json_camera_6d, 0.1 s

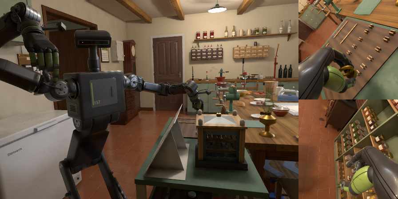R -297 -65 607, 4 98 17, 71 9 -70, 22, tips 15 21 124, 15 72 125, 6 43 74, -10 40 66, -21 39 60. L 331 100 1331, 4 98 19, -54 18 -82, 17, tips 15 -29 124, 24 -62 126, 6 -61 125, -10 -43 56, -22 -42 51. Base. Camera 514, -4 -98 -17
{"right": {"position": [-0.297, -0.065, 0.607], "rotation": [0.700, -0.151, 0.698, 0.713, 0.090, -0.695], "gripper": 0.022, "thumb": [0.015, 0.021, 0.124], "index": [0.015, 0.072, 0.125], "middle": [0.006, 0.043, 0.074], "ring": [-0.010, 0.040, 0.066], "little": [-0.021, 0.039, 0.060]}, "left": {"position": [0.331, 0.100, 1.331], "rotation": [0.840, 0.066, -0.538, -0.540, 0.183, -0.822], "gripper": 0.017, "thumb": [0.015, -0.029, 0.124], "index": [0.024, -0.062, 0.126], "middle": [0.006, -0.061, 0.125], "ring": [-0.010, -0.043, 0.056], "little": [-0.022, -0.042, 0.051]}, "base": [0.000, 0.000, 0.000]}

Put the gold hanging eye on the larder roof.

{"right": {"position": [-0.297, -0.065, 0.607], "rotation": [0.700, -0.152, 0.698, 0.713, 0.089, -0.695], "gripper": 0.022, "thumb": [0.015, 0.021, 0.124], "index": [0.015, 0.072, 0.125], "middle": [0.006, 0.043, 0.075], "ring": [-0.010, 0.040, 0.066], "little": [-0.021, 0.039, 0.060]}, "left": {"position": [0.339, 0.091, 1.315], "rotation": [0.850, 0.062, -0.523, -0.525, 0.177, -0.832], "gripper": 0.003, "thumb": [0.016, -0.042, 0.121], "index": [0.022, -0.054, 0.123], "middle": [0.006, -0.056, 0.123], "ring": [-0.010, -0.042, 0.056], "little": [-0.021, -0.041, 0.051]}, "base": [0.000, 0.000, 0.000]}
